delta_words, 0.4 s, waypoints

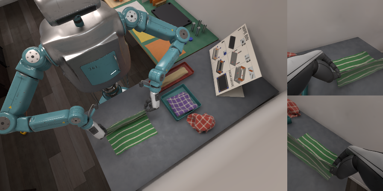R -265 884 213, 7 95 29, 51 22 -83, 0, tips 15 40 123, 17 54 124, 7 45 63. L -26 880 340, -55 83 -12, -51 -22 83, 0, tips 15 -40 124, 17 -52 125, 6 -45 63. Base. Camera 1781, -4 90 44, 100 5 0

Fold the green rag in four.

R right 11 down 22 near 18t503522490i504479490m500500500 L right 13 down 23 near 20 tipaway 0t503475489i503521489m500500500 B500500500
